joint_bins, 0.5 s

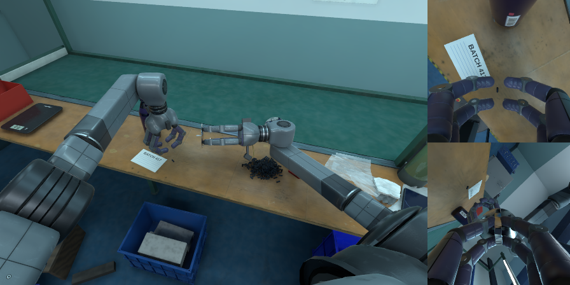R joints -5 47 -4 87 -39 64 30, 617 -275 148, 43 90 -1, -68 33 65, 4, tips 22 -13 175, 22 11 175, -22 11 174, -22 -10 174. L joints 74 -16 -54 21 -132 89 -44, 726 -150 52, -1 -1 -100, 23 -97 0, 15, tips 22 17 156, 22 -17 156, -22 -17 156, -22 17 156. Torso joints 566. Camera 123 -39 639, 64 -34 -69, -47 -88 0

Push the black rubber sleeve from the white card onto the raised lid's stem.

128 127 127 128 129 127 129 0 128 128 128 128 128 128 128 128 128 128 128 128 129 126 129 124 128 127 131 25 128 128 128 128 128 128 128 128 128 128 128 128 128
